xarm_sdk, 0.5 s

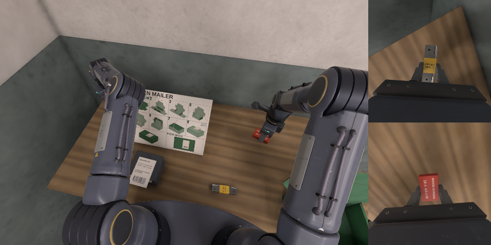R 527 -259 889, 0 0 -100, 91 -41 0, 44. L 619 492 887, 9 14 -99, 83 -56 0, 31. Base. Head 10 54. Camera 47 14 1581, 57 10 -81, 17 -98 0
right.set_servo_cartesian([527.3, -258.6, 888.9, -179.8, 0.1, 65.7])
right.set_gripper_position(337)
left.set_servo_cartesian([618.7, 492.3, 886.6, -179.8, -9.8, 56.0])
left.set_gripper_position(237)
base.move(0.0, 0.0, 0.0)
head.move(10.0, 54.1)

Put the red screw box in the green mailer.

right.set_servo_cartesian([527.8, -318.7, 950.5, -180.2, 0.0, 37.6])
right.set_gripper_position(297)
left.set_servo_cartesian([512.6, 423.0, 934.7, -178.6, -5.7, 31.8])
left.set_gripper_position(191)
